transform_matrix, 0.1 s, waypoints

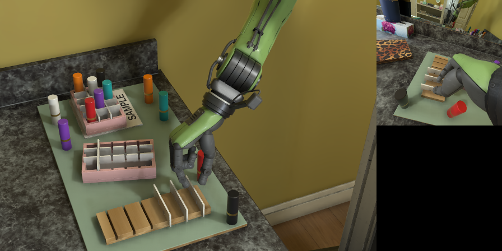R 357 -341 72, 25 24 -94, 75 -66 3, 7, tips 15 31 125, 15 63 126, 7 44 74, -10 40 66. Base. Camera 1030 87 814, -66 -43 -61, -55 84 0
matrix: 0.608 0.754 0.248 0.357 0.716 -0.656 0.238 -0.341 0.342 0.033 -0.939 0.072; gripper: 0.007; thumb: 0.015 0.031 0.125; index: 0.015 0.063 0.126; middle: 0.007 0.044 0.074; ring: -0.010 0.040 0.066
base: 0.000 0.000 0.000

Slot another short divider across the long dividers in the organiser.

matrix: 0.608 0.754 0.249 0.355 0.715 -0.657 0.241 -0.338 0.345 0.031 -0.938 0.071; gripper: 0.008; thumb: 0.015 0.030 0.125; index: 0.015 0.064 0.126
